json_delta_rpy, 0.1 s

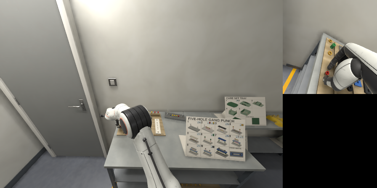R 757 142 36, 0 0 -100, 85 -52 0, 12, tips 21 43 176, 22 90 178, 9 62 105, -14 57 94, -30 55 84. Base. Camera 30 132 756, 85 -24 -46, -27 -96 0

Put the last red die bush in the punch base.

{"arm": {"position": {"x": 0.1, "y": 0.0, "z": -1.1}, "grip": 0.07, "thumb": {"thumb_x": 0.1, "thumb_y": 1.1, "thumb_z": -0.5}, "middle": {"middle_x": 0.1, "middle_y": -0.1, "middle_z": -1.7}, "ring": {"ring_x": 0.0, "ring_y": 0.1, "ring_z": -1.7}}}
